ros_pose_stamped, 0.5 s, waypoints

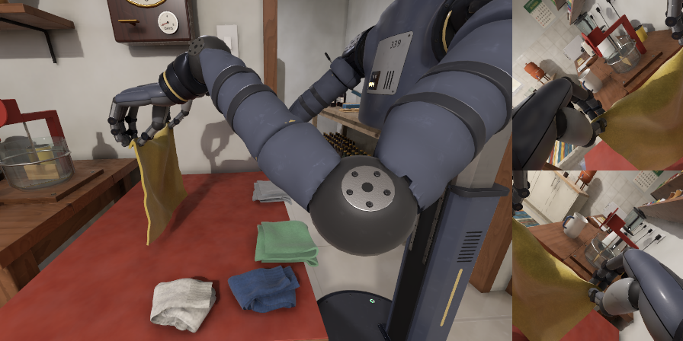R 647 -114 1060, 39 9 -92, 89 21 40, 1, tips 17 43 122, 22 60 126, 4 59 126, -12 53 122, -28 55 109. L 647 79 1060, 39 -8 -92, -89 21 -40, 2, tips 17 -43 121, 21 -59 125, 4 -60 125, -12 -54 121, -28 -56 110. Base. Camera 417 548 1161, -1 -94 -35, -100 2 -3
right_pose: {position: {x: 0.6470, y: -0.1140, z: 1.0604}, orientation: {x: 0.608, y: 0.767, z: 0.160, w: 0.127}}
right_gripper: {position: 0.0010}
right_thumb: {thumb_x: 0.0167, thumb_y: 0.0433, thumb_z: 0.1219}
right_index: {index_x: 0.0221, index_y: 0.0596, index_z: 0.1255}
right_middle: {middle_x: 0.0042, middle_y: 0.0590, middle_z: 0.1255}
right_ring: {ring_x: -0.0124, ring_y: 0.0533, ring_z: 0.1217}
right_little: {little_x: -0.0276, little_y: 0.0553, little_z: 0.1094}
left_pose: {position: {x: 0.6468, y: 0.0786, z: 1.0598}, orientation: {x: -0.610, y: 0.765, z: -0.158, w: 0.130}}
left_gripper: {position: 0.0015}
left_thumb: {thumb_x: 0.0167, thumb_y: -0.0426, thumb_z: 0.1213}
left_index: {index_x: 0.0208, index_y: -0.0586, index_z: 0.1250}
left_middle: {middle_x: 0.0041, middle_y: -0.0596, middle_z: 0.1245}
left_ring: {ring_x: -0.0125, ring_y: -0.0544, ring_z: 0.1214}
left_little: {little_x: -0.0278, little_y: -0.0558, little_z: 0.1096}
base: {forward: 0.0000, left: 0.0000, turn_left: 0.000}

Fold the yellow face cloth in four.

right_pose: {position: {x: 0.5991, y: -0.1141, z: 1.0238}, orientation: {x: 0.608, y: 0.767, z: 0.158, w: 0.132}}
right_gripper: {position: 0.0000}
right_thumb: {thumb_x: 0.0169, thumb_y: 0.0570, thumb_z: 0.1161}
right_index: {index_x: 0.0208, index_y: 0.0467, index_z: 0.1205}
right_middle: {middle_x: 0.0045, middle_y: 0.0524, middle_z: 0.1224}
right_ring: {ring_x: -0.0124, ring_y: 0.0532, ring_z: 0.1217}
right_little: {little_x: -0.0276, little_y: 0.0552, little_z: 0.1094}
left_pose: {position: {x: 0.5994, y: 0.0783, z: 1.0225}, orientation: {x: -0.611, y: 0.767, z: -0.155, w: 0.126}}
left_gripper: {position: 0.0008}
left_thumb: {thumb_x: 0.0168, thumb_y: -0.0544, thumb_z: 0.1164}
left_index: {index_x: 0.0207, index_y: -0.0482, index_z: 0.1214}
left_middle: {middle_x: 0.0044, middle_y: -0.0553, middle_z: 0.1226}
left_ring: {ring_x: -0.0125, ring_y: -0.0550, ring_z: 0.1214}
left_little: {little_x: -0.0277, little_y: -0.0558, little_z: 0.1096}
